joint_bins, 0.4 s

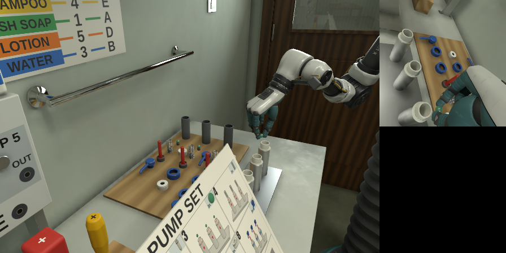R joints -4 22 125 12 -82 20, 408 -313 147, 0 0 -100, 99 -14 0, 1, tips 15 33 124, 16 55 126, 6 44 63, -10 42 56, -22 41 51. Torso joints 374. Base. Camera 913 222 515, -41 -81 -43, -89 46 -3

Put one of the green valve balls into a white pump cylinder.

127 118 128 120 129 123 0 128 128 128 128 128 128 128 128 128 128 128 128 128 128 128 128 128 128 128
